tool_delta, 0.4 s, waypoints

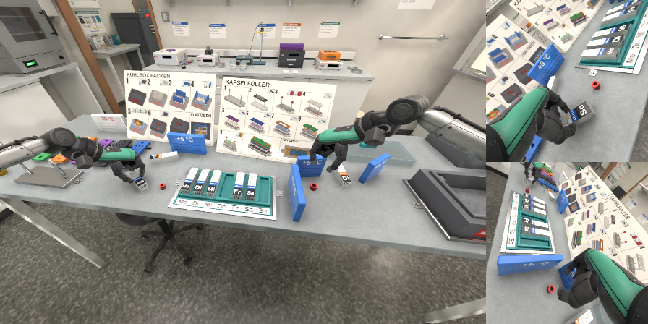R 229 340 379, -1 100 -1, -71 0 70, 17, tips 15 24 124, 15 70 126, 6 43 74, -10 40 66, -21 39 59. L -373 432 422, 1 100 -1, -65 0 -76, 11, tips 15 -28 124, 16 -65 125, 7 -44 72, -10 -40 64, -21 -39 58. Base. Head 3 36. Camera 1343, 0 66 76, 100 0 0

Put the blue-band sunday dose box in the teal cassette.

R500500500500500500499t500500500i500499500m500500500r500500500l500500500 L504497458500500501489t501486496i501513496m500500496r500500495l500500497 B500500500
